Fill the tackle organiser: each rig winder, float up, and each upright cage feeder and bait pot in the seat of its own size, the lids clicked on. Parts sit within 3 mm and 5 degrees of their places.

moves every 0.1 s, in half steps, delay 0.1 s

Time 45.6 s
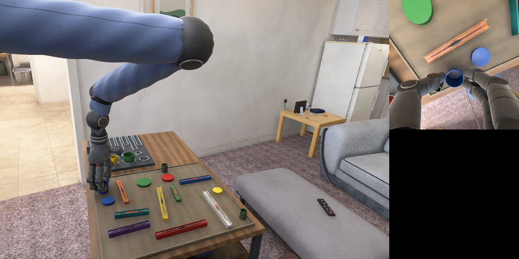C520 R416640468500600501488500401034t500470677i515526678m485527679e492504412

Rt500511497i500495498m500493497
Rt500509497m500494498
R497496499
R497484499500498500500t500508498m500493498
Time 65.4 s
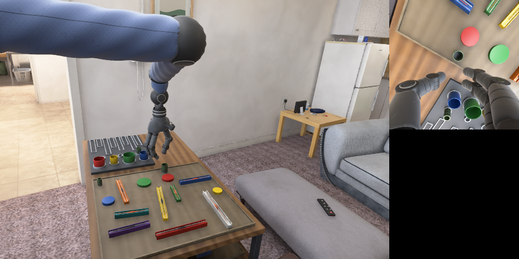C520 R466629517500600500434500425037t500469676i515529678m485529678e488503422

R530510468500508500500
R516514480500504500500
R504512491
R500506496
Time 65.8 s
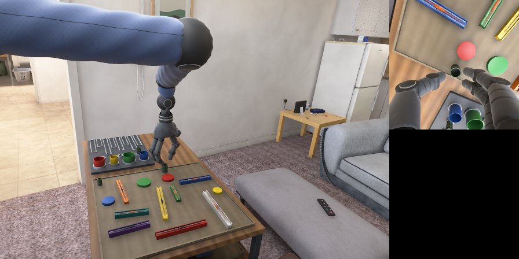C520 R472632511500600500430500428037t500469676i515529678m485529678e492504414

hold
R497498499
hold
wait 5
R496504500
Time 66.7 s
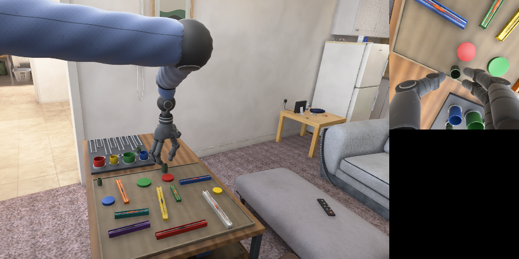C520 R472633511500600500430500428037t500469676i515529678m485529678e492505413

R494510501
R496518500
R497522499t500504500i500496500m500497500
R497522499i500495500m500496500
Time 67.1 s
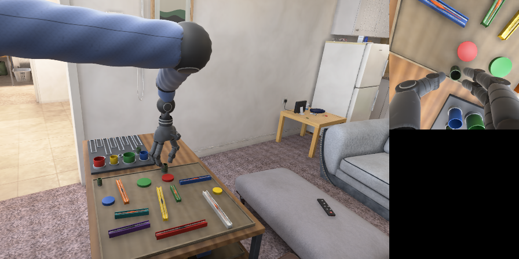C520 R472637511500600500430500428037t500470676i515529678m485529678e491506414

R497518499t500504500i500495500m500496500
R497510499t500504500i500495500m500496500
Rt500504500i500495500m500496500
R497498499t500504500i500495500m500496500
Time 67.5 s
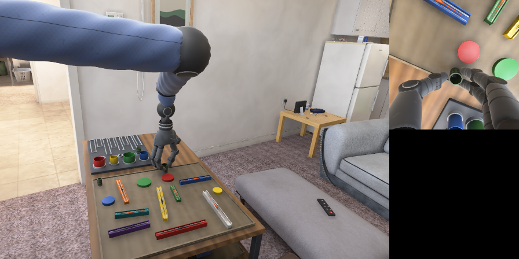C520 R472641511500600500430500428026t500475676i515523678m485524678e491509415

Rt500504500i500495500m500496500
Rt500499500i500499500m500496500
Rt500499500i500501500m500496500
Rt500502499i500497499m500499500
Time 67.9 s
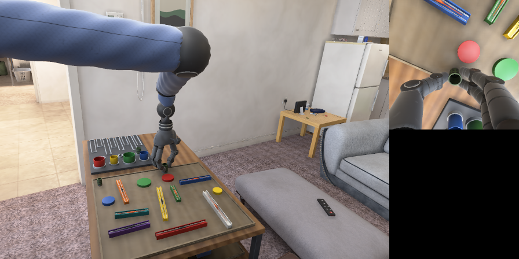C520 R472641511500600500430500428021t500476677i515520678m485520678e491509415

Rt500507498i500495498m500499499
R497494499t500506499i500496499
R496484500t500506499i500496499m500498499
R494468501499502498500i500495499m500497499
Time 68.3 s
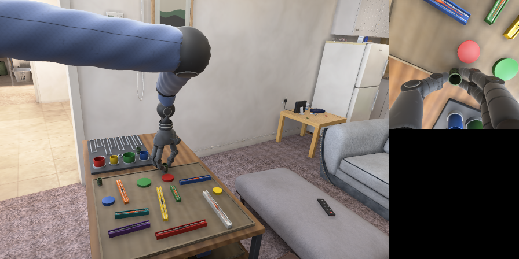C520 R472640511500600500430500428020t500478676i515520678m485521678e491509415

R481452503t500506498i500494498m500496499
R464442508500502500500t500506498i500493498m500495499
R435444515500504500500e493478520
R414452522498504501500t500507498e484480538
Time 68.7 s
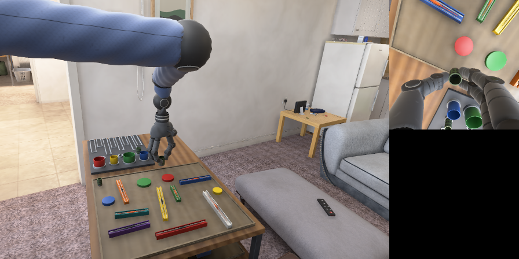C520 R467631513500600500429500429019t500478677i515519678m485520678e491505415

R399464528498504501500i500493498m500495498
R396478527498504501500t500508497
R390486528498504501500i500492498e470502562
R394492526498506501500t500509497e464480572
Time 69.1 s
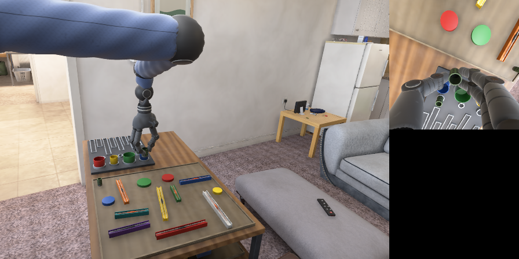C520 R446624518500600500427500432018t500479677i515519678m485520678e487503424

R394494526i500492497m500494498e461480574
R392494527500504500500e459496568
R391500525500504500500e457512567
R394504526498504501500
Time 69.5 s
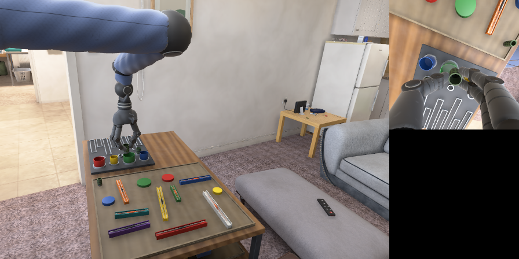C520 R423624524500600499425500434018t500479676i515519678m485520678e479499439

R394508528499506503500
R400514525
R411520521500504500500
R427524517e460520544
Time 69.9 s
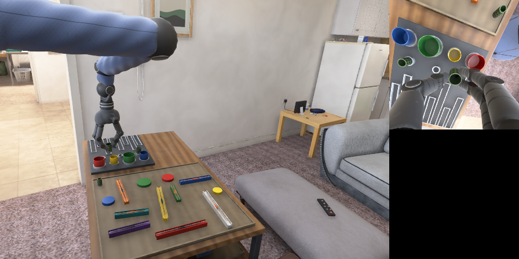C520 R401627529499600498422498437018t500479676i515519678m485520678e469504452

R456526511e474518528
R477524504
R491516500
R496512500
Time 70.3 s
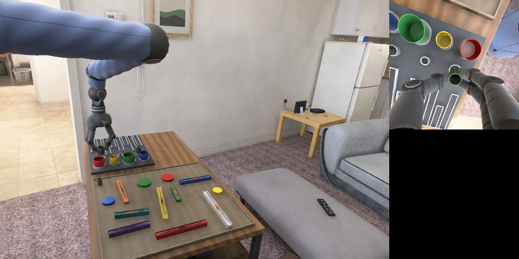C520 R393633531500600498422498438018t500479676i515519678m485520678e462508459

R497506499502502499500
R497502499
R497500499500500500500
hold
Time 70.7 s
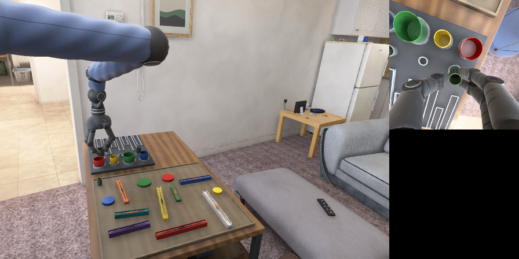C520 R393634532500600499421499438018t500479676i515519678m485520678e462509459

hold
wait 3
R499498498
hold
hold
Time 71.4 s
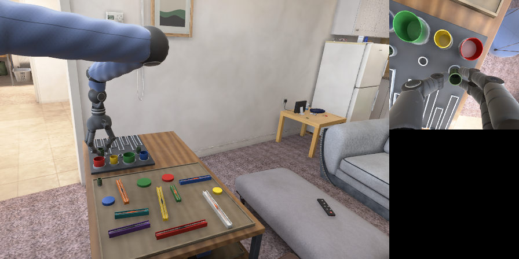C520 R393634531499600499421499438018t500479676i515519678m485520678e462509459

hold
R498500496499500498500
R500504496
R498508496499500498500
R497510499
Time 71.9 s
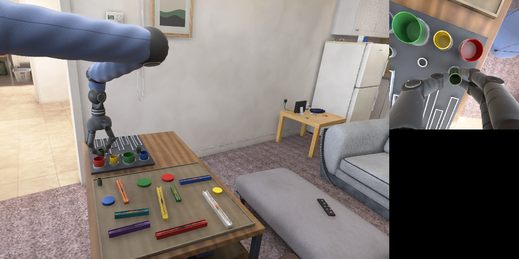C520 R394635531500600498421499438018t500479676i515519678m485520678e462510459

R497512499
R497512499
R499508498
Rt500507498i500493498m500496499
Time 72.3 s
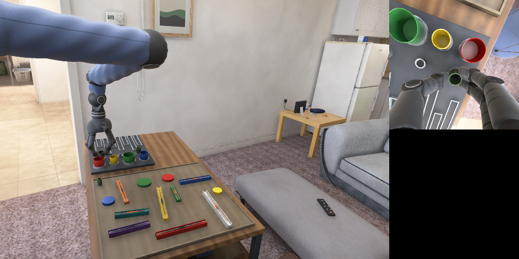C520 R394638531500600498422499438018t500479676i515519678m485520678e461511460

Rt500506498i500494498m500497499
R497498499m500496499
Rt500504498i500496498m500497499
Rt500502500i500498500m500499500
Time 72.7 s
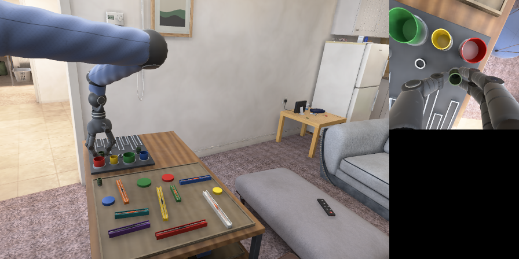C520 R394639531500600498421499438018t500478677i515519678m485520678e461512460

Rt500499500i500501500m500501500
Rt500498500i500502500m500502500
Rt500497500i500503500m500503500
Rt500496500i500504500m500504500
Ri500505500m500505500
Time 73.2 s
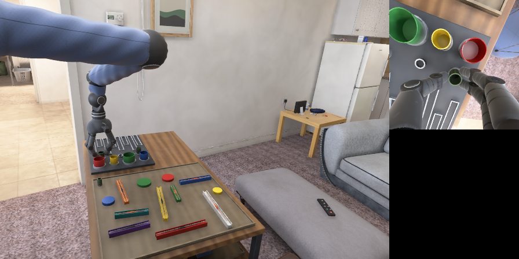C520 R394639531500600498421499438023t500476677i515521678m485522678e461512460

Rm500503500
hold
hold
hold
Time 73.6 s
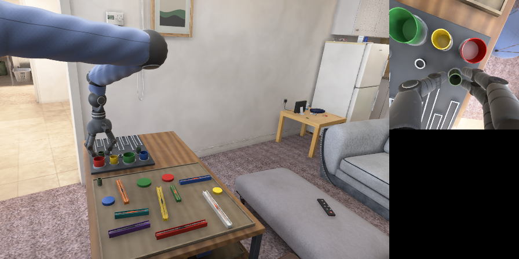C520 R394639531500600498421499438031t500473677i515526678m485526678e461512460

hold
R497486499
R498472496
R500458488500496500500
R504454475500492500500t500502500i500497500m500497501
R512464448500488500500t500504499i500497499m500498500
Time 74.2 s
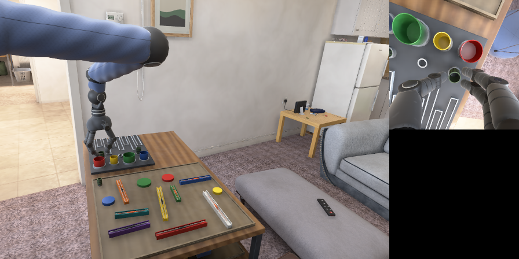C520 R394634530500600498422499437031t500473677i515526678m485526678e462509459

R520478421500484500500t500502500i500497500m500498500
R526490406500480500500e551488438
R527496403500480500500m500499500e552486433
R526500402501480502500
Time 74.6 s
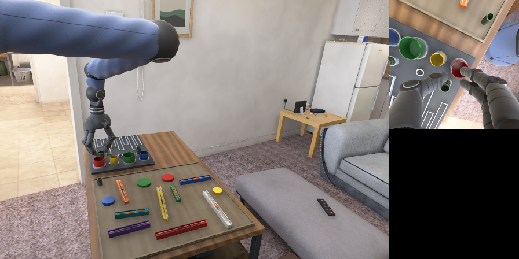C520 R398629515501600499430500429026t500475677i515523678m485524678e472505449

R523502403498480501500
R525502404498478501500
R523506408500480500500
R520510421500484500500
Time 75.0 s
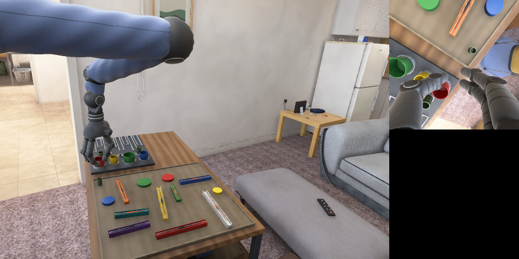C520 R405629495500600500442500419025t500475677i515523678m485523678e482504433

R515512435500486500500
R509514459498490501500
R504516475e511504478
R501514490e504504491
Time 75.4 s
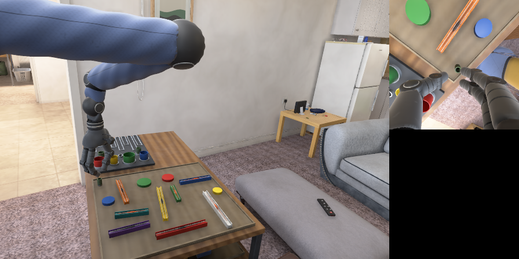C520 R409632481500600500451500413025t500475677i515523678m485523678e488506422

R499508498
hold
R497498499
hold
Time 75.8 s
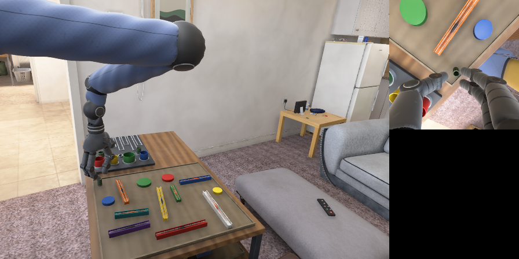C520 R409635480500600500451500413025t500475677i515523678m485523678e488506422

hold
R497498499
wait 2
R496504497
R498512496
R498520496
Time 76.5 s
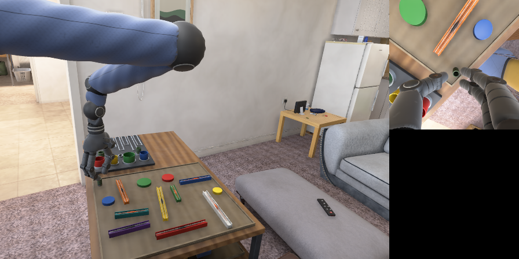C520 R409636479500600500451500413025t500475677i515523678m485523678e488507422

R497524499t500505500i500495500m500496500
R497522499i500494500m500495500
R497516499t500505500i500494500m500495500
R497510499t500505500i500494500m500495500
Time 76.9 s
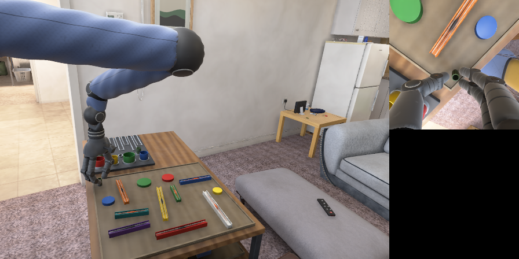C520 R409641479500600500451499413019t500479677i515520679m485520678e488510422

R497504499t500505500i500494500m500495500
R497500499t500505500i500494500m500495500
Rt500505500i500494500m500495500
Rt500502499i500498499m500499499
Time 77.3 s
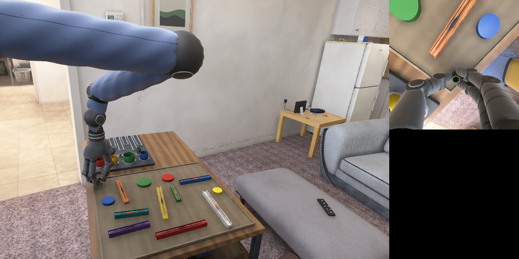C520 R409642479500600500451500413008t500484677i515513679m485515678e487511422

Rt500505498i500496498m500497498
Rt500508496i500495497m500494497
Rt500509496i500494497m500493497
R497496499t500507497m500493498
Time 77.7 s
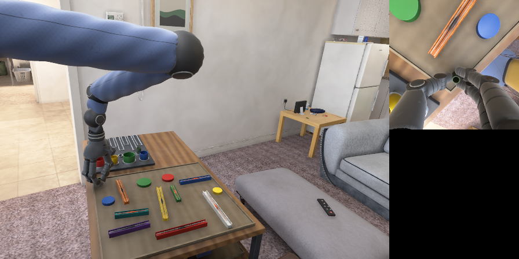C520 R409642479500600500451500413005t500485677i515511678m485514678e487511422

R497486499t500505498i500496498m500494498
R498472501i500497499
R499454510
R500444525
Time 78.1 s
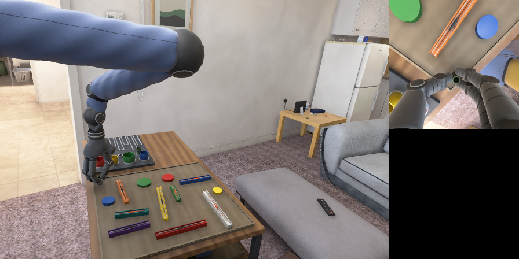C520 R409640479500600500451500413004t500486676i515511678m485514678e488510422

R503442551e492460523
R505450572e485462535
R507462592e477472546
R507476596
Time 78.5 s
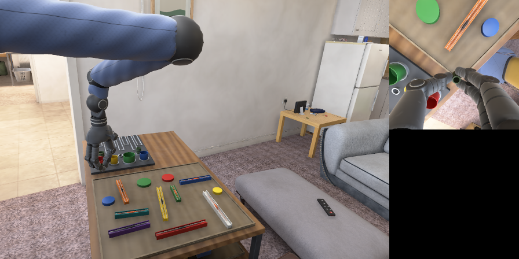C520 R410629489500600500451500413004t500486676i515511678m485514678e486502426

R506486599
R506492599
R507498601t500506498i500495499
R508502598i500496499e460502560
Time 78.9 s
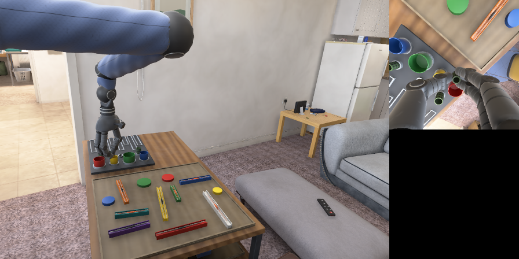C520 R412626510499600499451499413004t500486676i515511678m485514678e479500438

R507508596i500495498m500493498
R506512595502498499500t500508497
R505522577i500494498
R505528559i500495498m500493497
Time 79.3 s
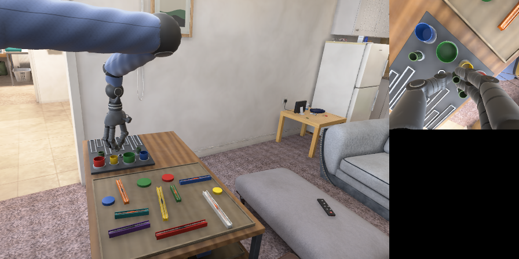C520 R414628531499600498451498413004t500486676i515510678m485514678e470501450

R502530533
R499526514
R497518504
R497510499t500505498i500497499m500495498
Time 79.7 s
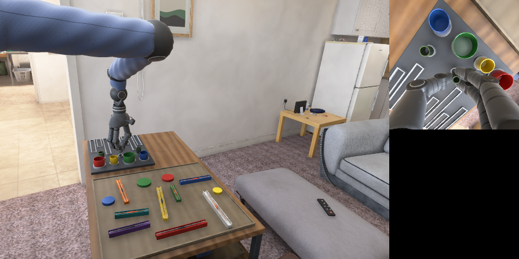C520 R414634540499600499451498413003t500486676i515511678m485514678e465505456

R497504499
R497502499
hold
hold
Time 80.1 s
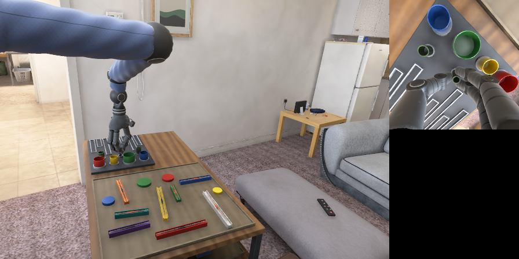C520 R414636540500600499451499413004t500486676i515511678m485514678e465507456

hold
R498502501497500499500
R498506501
R498508501497500499500
R499508498
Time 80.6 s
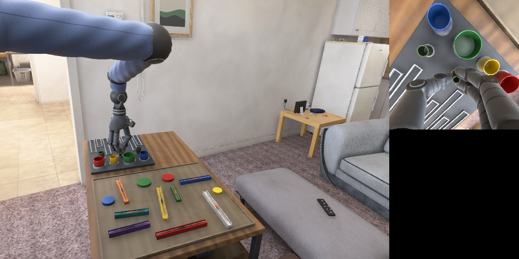C520 R414637541500600498451498413004t500486676i515511678m485514678e464507457

R497512499
R497514499
R497508499
hold
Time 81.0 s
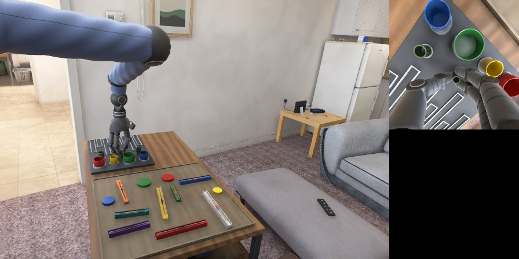C520 R415640541500600497451498413004t500486676i515511678m485514678e463509458

hold
Rt500503499i500498499m500497499
Rt500501500i500500501m500500501
Rt500499500i500502500m500502500
Rt500497500i500503500m500503500
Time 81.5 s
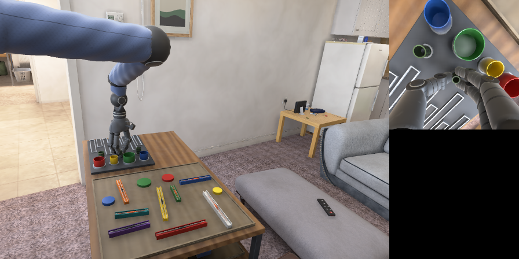C520 R415640541500600497451498413005t500485677i515511678m485514678e463509458

Rt500496500i500505500m500505500
R497500499t500496499i500508500m500506500
Rt500497500i500509501m500506501
Ri500508501m500506501
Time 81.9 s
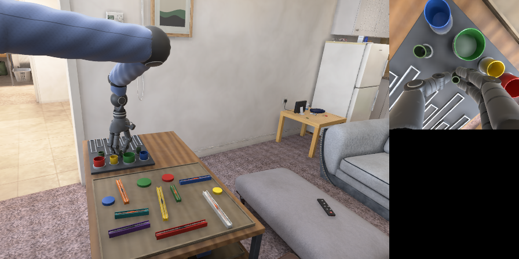C520 R415640541500600497451498413012t500481677i515514677m485517677e463509458

Ri500503500m500503501
Ri500499500m500499500
hold
Rm500498500
hold
R497490499m500499500
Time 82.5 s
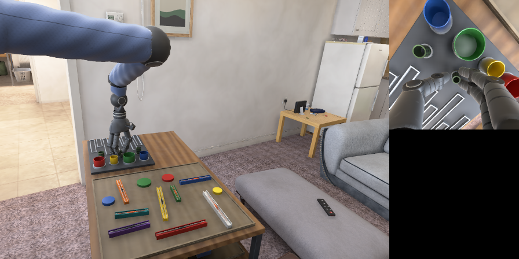C520 R415641541500600497451498413018t500479677i515519678m485520678e463509458

R497476499
R505460493500502500500e510472493
R515448482500506500500e521466480
R535450465500508500500t500494500i500507500m500506500
